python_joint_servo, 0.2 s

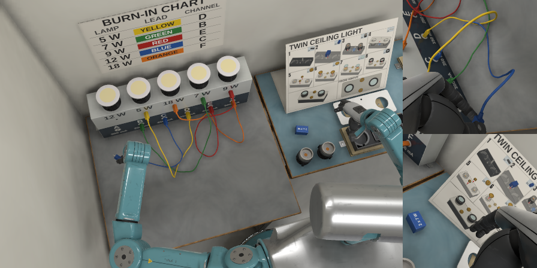R joints 24 33 -8 132 29 -105 27, 443 -270 154, -8 0 -100, 100 0 -8, 96, tips 15 -12 123, 21 106 124, 4 106 125. L joints 55 67 -44 96 55 -77 -49, 525 503 166, 15 72 -67, -52 64 57, 1, tips 18 -36 124, 15 -60 126, 6 -45 62. Torso joints 280. Base. Camera 63 342 1445, 35 -9 -93, -27 -96 -1
right.servo_j([0.419, 0.569, -0.135, 2.296, 0.511, -1.837, 0.479])
right.gripper.move(0.096)
right.move_thumb(0.015, -0.012, 0.123)
right.move_index(0.021, 0.106, 0.124)
right.move_middle(0.004, 0.106, 0.125)
left.servo_j([0.966, 1.168, -0.770, 1.678, 0.952, -1.346, -0.851])
left.gripper.move(0.001)
left.move_thumb(0.018, -0.036, 0.124)
left.move_index(0.015, -0.060, 0.126)
left.move_middle(0.006, -0.045, 0.062)
torso.move(0.280)
base.move(0.000, 0.000, 0.000)

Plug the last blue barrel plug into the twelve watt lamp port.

left.servo_j([1.032, 1.080, -0.806, 1.557, 0.967, -1.363, -1.071])
left.gripper.move(0.000)
left.move_thumb(0.019, -0.057, 0.117)
left.move_index(0.019, -0.038, 0.118)
